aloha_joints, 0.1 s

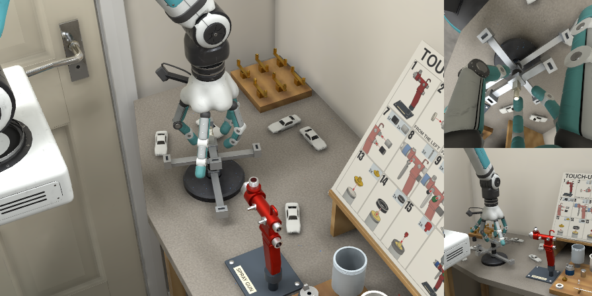R joints -2 18 129 1 33 16, 456 14 117, -1 1 -100, 96 -27 -1, 50, tips 0 -33 146, 110 -36 132, 19 26 147, -19 27 147, -111 -36 131. Torso joints 759. Base. Camera 68 -989 1030, 28 70 -66, 91 -41 -4
[-0.026, 0.315, 2.258, 0.020, 0.575, 0.283, 0.31, 0.000, -0.033, 0.146, 0.110, -0.036, 0.132, 0.019, 0.026, 0.147, -0.019, 0.027, 0.147, -0.111, -0.036, 0.131, 0.759, 0.000, 0.000, 0.000]

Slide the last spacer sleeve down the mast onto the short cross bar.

[-0.027, 0.235, 2.253, 0.018, 0.660, 0.287, 0.31, 0.000, -0.032, 0.146, 0.112, -0.037, 0.129, 0.019, 0.026, 0.146, -0.019, 0.027, 0.147, -0.113, -0.037, 0.129, 0.759, 0.000, 0.000, 0.000]
